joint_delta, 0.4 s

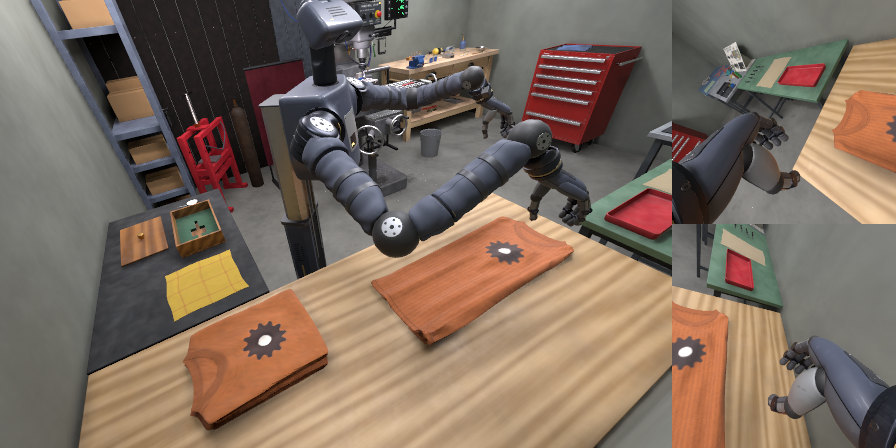R joints 61 44 -40 93 54 -84 24, 631 -266 1135, -1 2 -100, 99 14 -1, 49, tips 15 15 124, 21 79 126, 4 79 125, -13 79 122, -27 81 110. L joints 66 47 -52 105 48 -90 52, 599 246 1135, 1 -2 -100, -99 -14 -1, 49, tips 15 -15 124, 21 -79 125, 4 -79 126, -13 -80 122, -27 -82 109. Torso joints 796. Base. Camera 324 -927 1576, -24 77 -59, 97 23 -10

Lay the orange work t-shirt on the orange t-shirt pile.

R461500499497524547443501t500500500i500500500m500499500r500499500l500500500 L467441466561417431651501t500500500i500500500m500500500r500500500l500500500 B500500500
